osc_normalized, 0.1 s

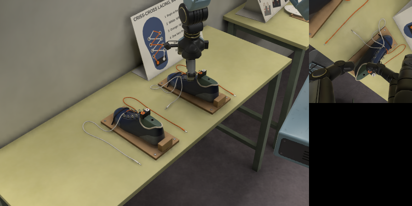R 633 -223 162, 5 -8 -100, 52 -85 9, 29, tips 0 -27 157, 30 122 159, 0 25 160, -30 124 157. Base. Camera 60 969 1087, 41 -66 -63, -86 -52 -2

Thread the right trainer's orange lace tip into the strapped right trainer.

[-0.090, -0.094, 0.000, 0.011, 0.001, -0.295, 0.62, 0.000, 0.000, 0.000, 0.000, 0.000, 0.000, 0.000, 0.000, 0.000, 0.000, 0.000, 0.000, 0.000, 0.000, 0.000]
